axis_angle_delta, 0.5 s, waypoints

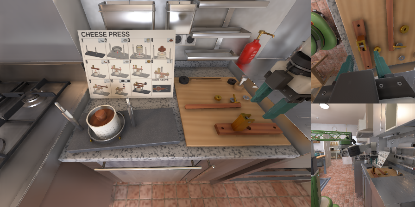R 653 -192 154, 0 1 -100, 97 -26 0, 53. Base. Head -14 48. Camera 519 176 411, 65 -16 -74, -24 -97 0

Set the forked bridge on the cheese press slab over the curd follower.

position: -1.4 -5.2 -7.8; rotation: -0.32 0.17 0.93 2.0
base: 0.0 0.0 0.0
